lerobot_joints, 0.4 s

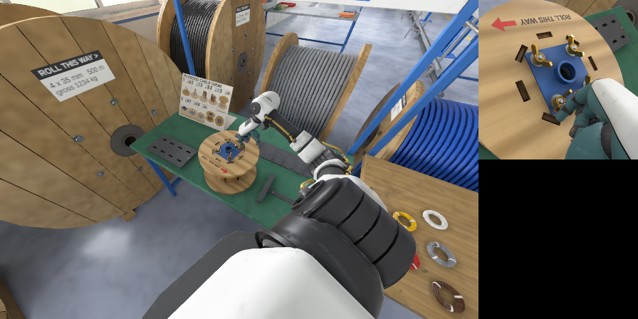R joints 13 53 98 69 -88 -36, 421 -446 996, -16 -16 -97, 69 68 -23, 34, tips 15 12 124, 15 79 125, 6 43 74, -10 40 66, -21 39 60. Torso joints 450. Base. Head -41 51. Camera 49 -56 1546, 47 -41 -78, -66 -76 0
{"j1.pos": 12.7, "j2.pos": 52.6, "j3.pos": 98.1, "j4.pos": 68.6, "j5.pos": -88.2, "j6.pos": -35.9, "grip.pos": 35, "thumb_x.pos": 14.6, "thumb_y.pos": 12.5, "thumb_z.pos": 124.1, "index_x.pos": 14.9, "index_y.pos": 79.3, "index_z.pos": 125.2, "middle_x.pos": 6.5, "middle_y.pos": 43.3, "middle_z.pos": 74.1, "ring_x.pos": -9.8, "ring_y.pos": 40.4, "ring_z.pos": 66.2, "little_x.pos": -21.2, "little_y.pos": 39.3, "little_z.pos": 59.8, "t1.pos": 449.6, "forward.pos": 0.0, "left.pos": 0.0, "turn_left.pos": 0.0, "pan.pos": -40.9, "tilt.pos": 51.0}

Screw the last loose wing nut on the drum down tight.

{"j1.pos": 12.8, "j2.pos": 52.7, "j3.pos": 98.1, "j4.pos": 68.8, "j5.pos": -88.3, "j6.pos": -35.9, "grip.pos": 32, "thumb_x.pos": 14.7, "thumb_y.pos": 18.6, "thumb_z.pos": 124.1, "index_x.pos": 15.2, "index_y.pos": 74.4, "index_z.pos": 125.2, "middle_x.pos": 6.5, "middle_y.pos": 43.3, "middle_z.pos": 74.2, "ring_x.pos": -9.8, "ring_y.pos": 40.4, "ring_z.pos": 66.1, "little_x.pos": -21.0, "little_y.pos": 39.4, "little_z.pos": 59.9, "t1.pos": 449.6, "forward.pos": -0.1, "left.pos": 0.1, "turn_left.pos": 0.0, "pan.pos": -40.9, "tilt.pos": 51.0}
